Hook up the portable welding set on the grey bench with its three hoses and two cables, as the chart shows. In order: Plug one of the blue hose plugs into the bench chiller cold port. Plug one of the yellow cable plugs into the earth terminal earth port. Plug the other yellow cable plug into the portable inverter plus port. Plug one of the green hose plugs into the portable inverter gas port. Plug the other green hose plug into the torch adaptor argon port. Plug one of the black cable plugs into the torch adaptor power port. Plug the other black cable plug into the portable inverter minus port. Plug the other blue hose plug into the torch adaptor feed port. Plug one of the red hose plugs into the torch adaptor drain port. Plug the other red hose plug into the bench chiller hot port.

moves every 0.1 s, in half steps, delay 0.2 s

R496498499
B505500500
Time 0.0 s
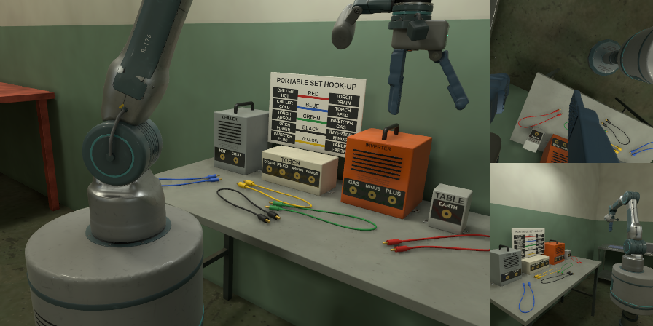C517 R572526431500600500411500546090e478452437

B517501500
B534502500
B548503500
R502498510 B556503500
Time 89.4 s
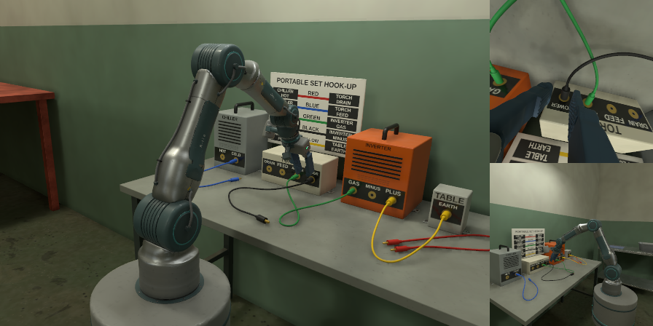C517 R551608597535587536430498572033e482509505

R467500463500540502500
R467502463500540502500
R464500462502540500500
R466500461502540500500
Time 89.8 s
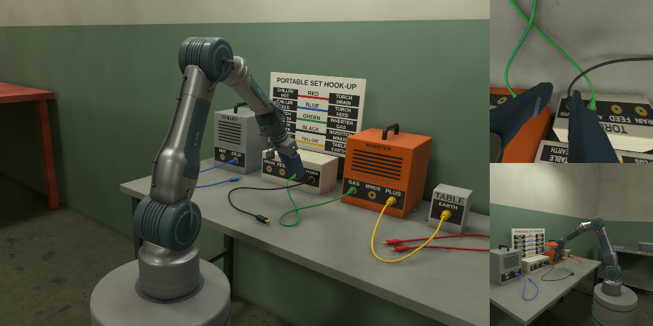C517 R545608589542587526453497588033e476506502

R466500461502540500500
R469500463502540500500
R467500463502540500500
R466500461502540500500
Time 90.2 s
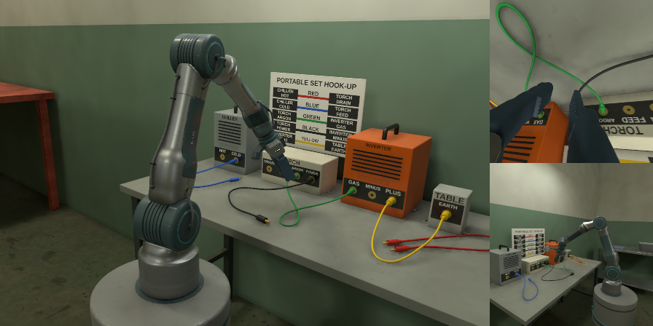C517 R539609583548587516475496597033e472505499

R464500462502540500500
R464500462502538500500
R466500461502538500500
R466502461502540500500
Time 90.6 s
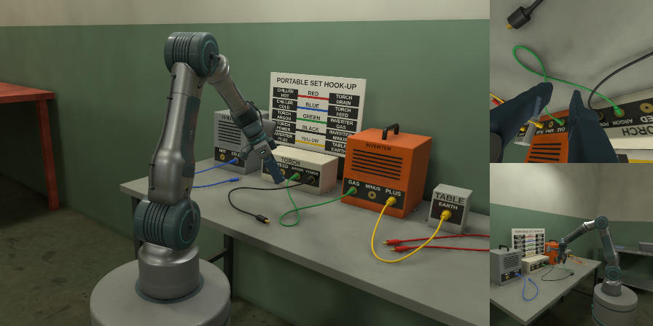C517 R532609576551586504503494600033e469504498

R466502461502540500500
R464502462502540498500
R464500462500538498500
R464500462500538498500
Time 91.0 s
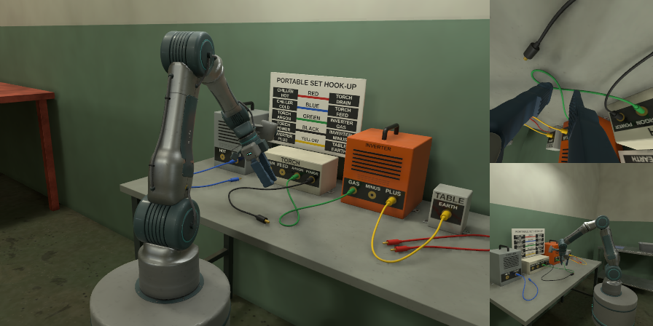C517 R525610567551586490533491594033e467504498

R464502462500540500500
R464504462502540500500
R466506461502538498500
R470512461500536498500
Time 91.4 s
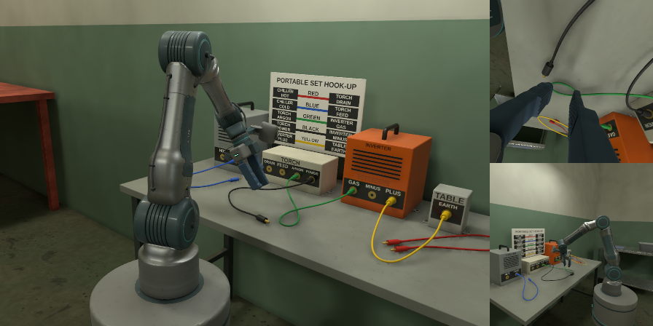C517 R517611560547586478557490581033e466504498

R481526463500530500500
R492538467500524500500
R503540475500514500500
R508532486
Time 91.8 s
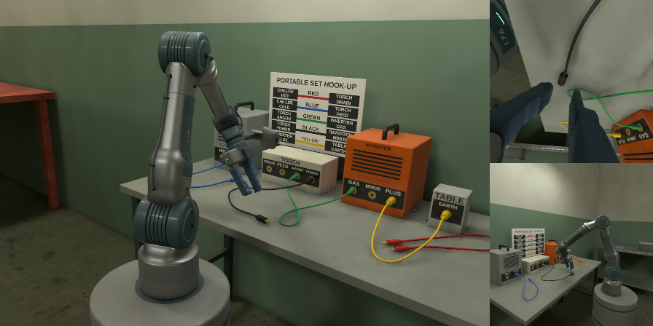C517 R514616554543585470571489570033e466504500

R507516493
R501504496
hold
hold
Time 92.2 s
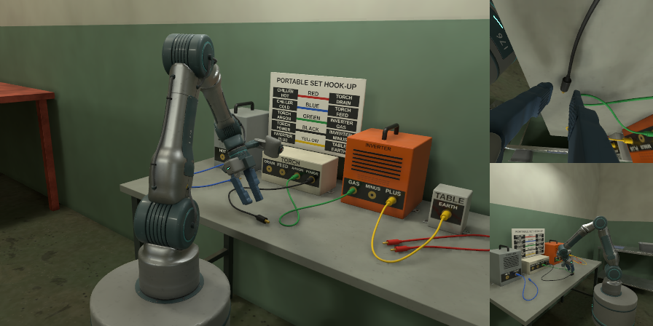C517 R515620552542585469573489568033e467505502

hold
R510514490
R521530482
R528546476500502500500
R525552479
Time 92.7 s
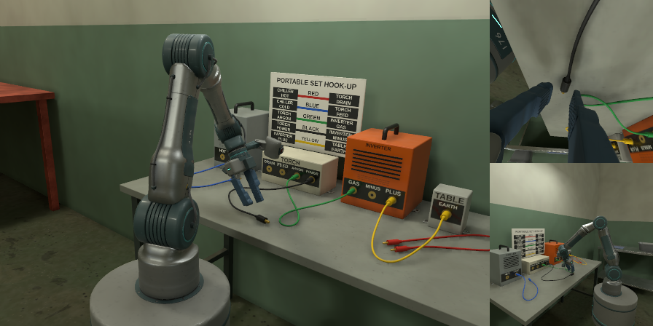C517 R517623551542585469573489568033e468506504

R517546485
R508534490
R503516495
hold
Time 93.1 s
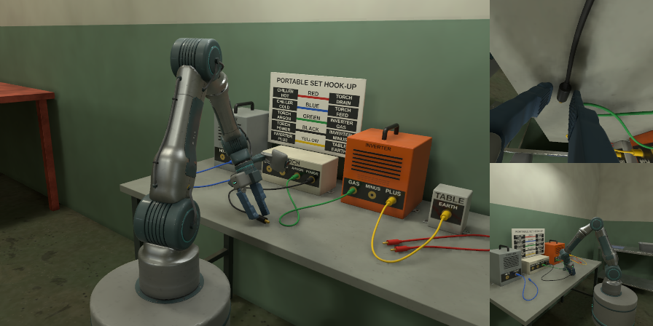C517 R521633548541585468573490567033e472508508

R500498498
R500498498500500500467
hold
hold
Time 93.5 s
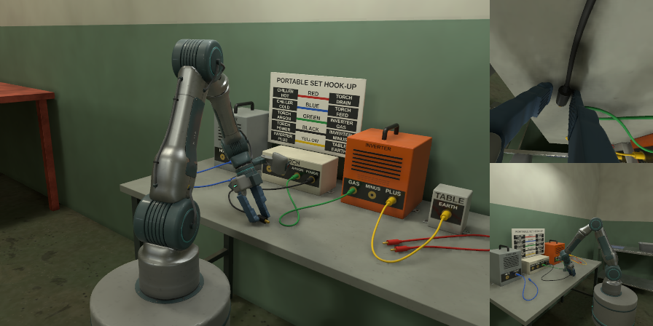C517 R521633548542585468573489567032e472508509

hold
hold
hold
R500476498
R502452500500498500500
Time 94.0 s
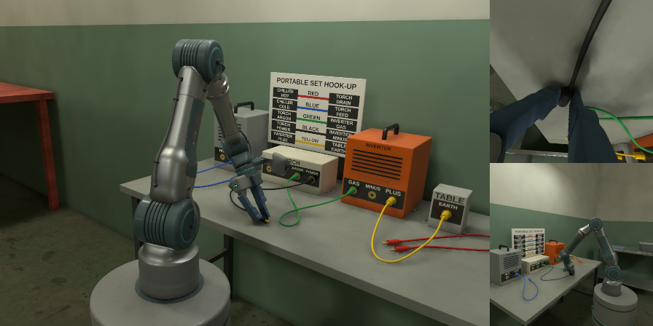C517 R521633548542585468573490567019e472508509

R514424501500490502500
R529412505500480502500
R548418507498470500500
R559436509498464500500
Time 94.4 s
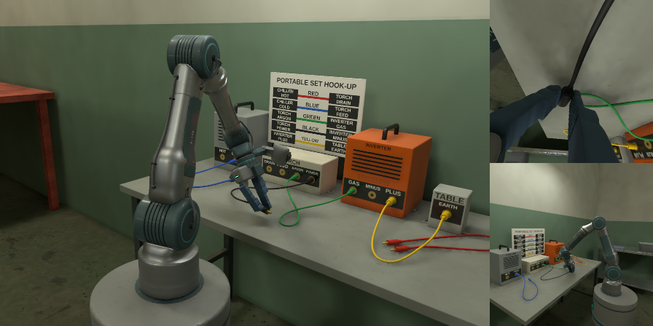C517 R525619548543586472567490574019e469505500

R563452511498462500500
R563454511500462500500
R563458509500460498500
R563462511498460498500
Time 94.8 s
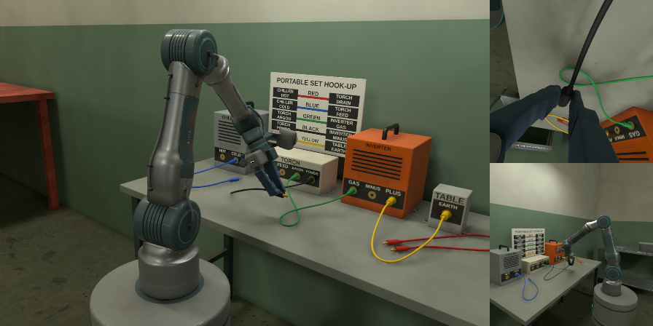C517 R536610551548586482548492587019e469503492

R561472511498460500500
R561478513498460500500
R561486511500460500500
R561490511500460498500
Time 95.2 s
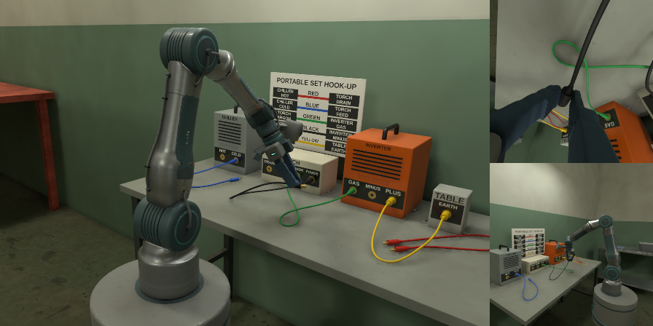C517 R551604553551586496518494598019e470502489

R561494511500460498500
R559496509498460498500
R559498509498460500500
R559498511498460500500
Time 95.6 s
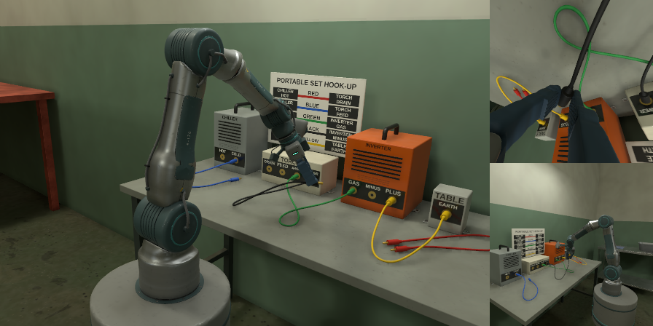C517 R562603555551586508494495600019e473502488

R559498511500460498500
R559500509500460498500
R559502509498460498500
R559504511498460498500
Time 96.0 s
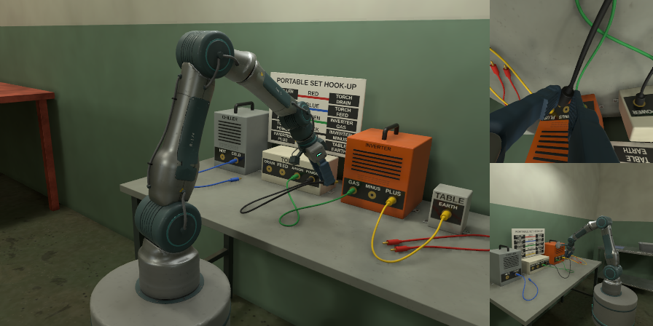C517 R574604558547586521466496594019e480504490

R559508511498460498500
R557512510500460498500
R557512510499460496500
R557514510499460496500
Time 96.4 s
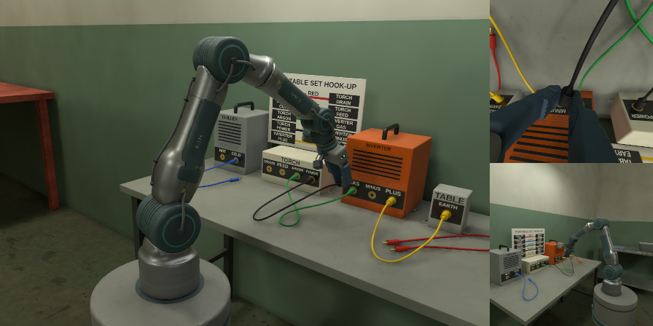C517 R586606560540586531442497581019e490507492

R557522512497460496500
R556532514498462498500
R546544516500472498500
R534552516500482498500
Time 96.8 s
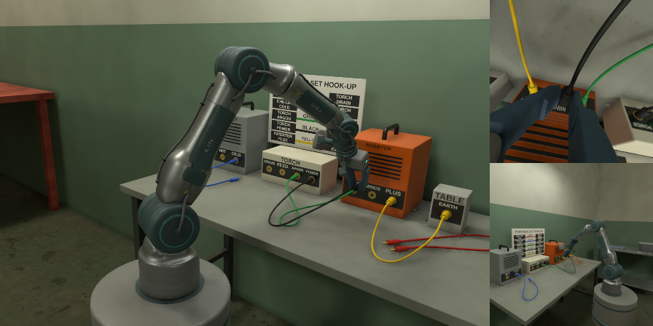C517 R598611563532586540422499562019e503514495

R519546513
R508532509500496498500
R501514504
R498504500
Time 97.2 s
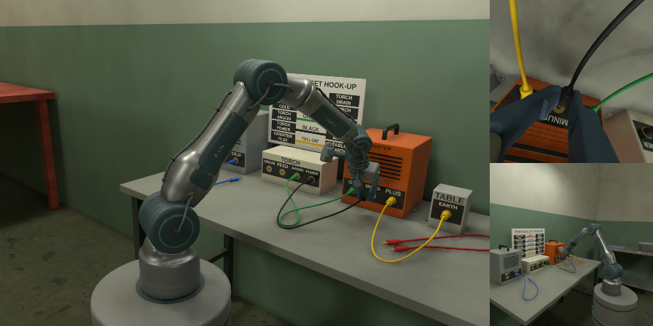C517 R604621566529586543417500555019e511520499

R498500500
hold
hold
hold
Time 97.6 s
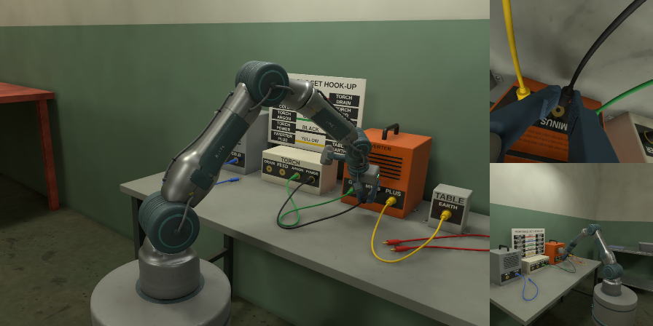C517 R604621566529586543417500556019e512520499

hold
hold
R496496499
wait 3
R498496502500496500500
R498496502500494500500
R500496502
hold
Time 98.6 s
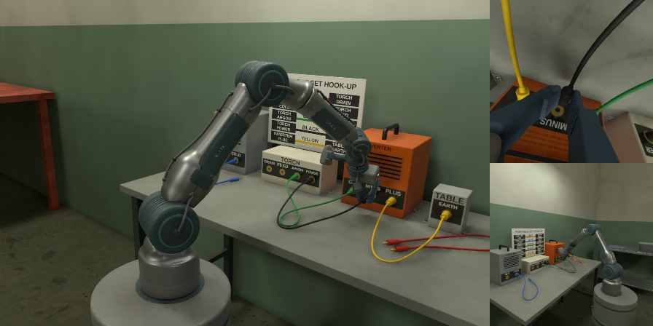C517 R604621566528586543416500554019e512520499

hold
hold
R498496500
R503496504
R505498507
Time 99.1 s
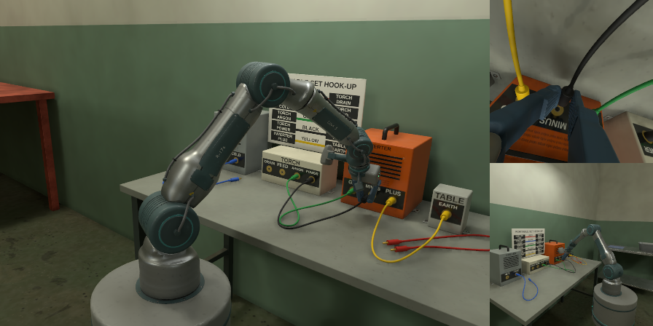C517 R604621566528586543415500553019e512521499

R506498509
R506496509500498500500
R505494507
R505496507
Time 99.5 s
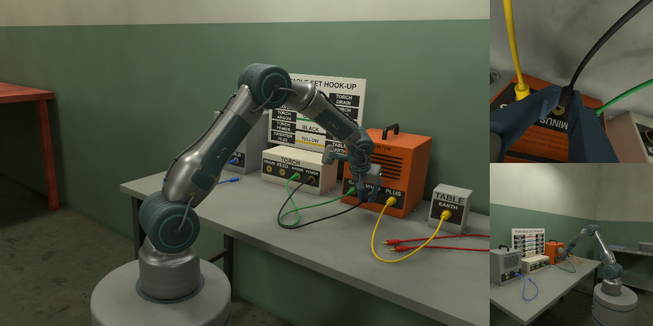C517 R606621569527586543415500553019e514522500

R505498507500500500500
R506498509
R505496507
R504496509
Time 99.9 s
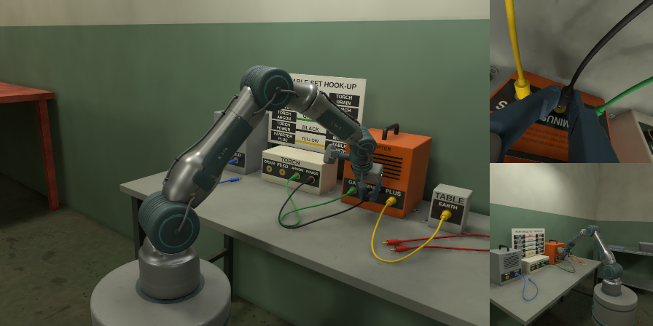C517 R607621570527586543415500553019e515523501

R503496508
R506496509
R506496511
R508498511
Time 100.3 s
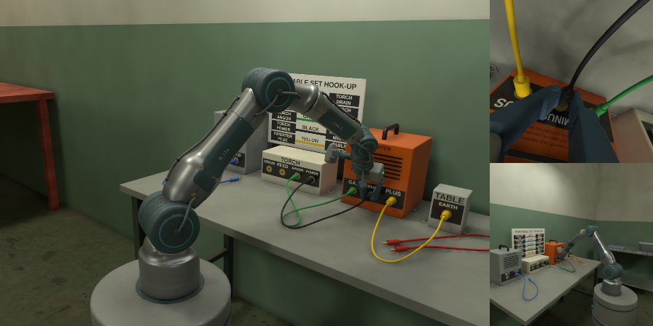C517 R609621572526586543415500553019e516525502

R506498511
R508498513
R511498514
R508498513
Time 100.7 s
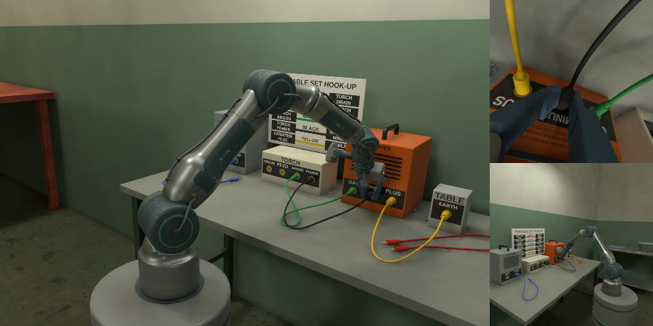C517 R609621573526586543415500553019e517526504

R506496511
hold
hold
R500496502
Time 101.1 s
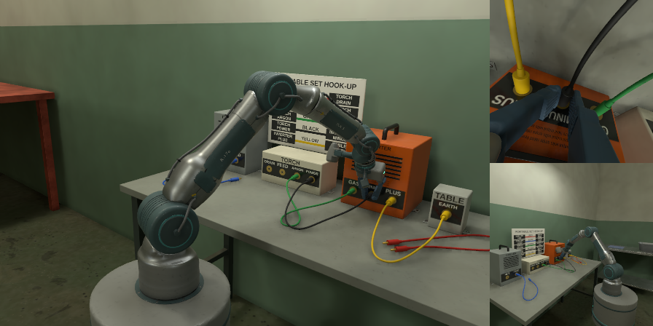C517 R610621573526587542415500553019e518527504

R495496495
R495496493
hold
hold
R495496497500500500514
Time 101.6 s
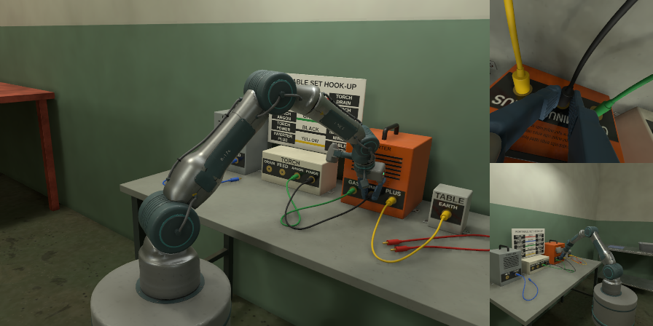C517 R610621573527586543415500553019e517526503

R495492497
R488478488
R477460476
R454442470500502500500
R431434476500504502500
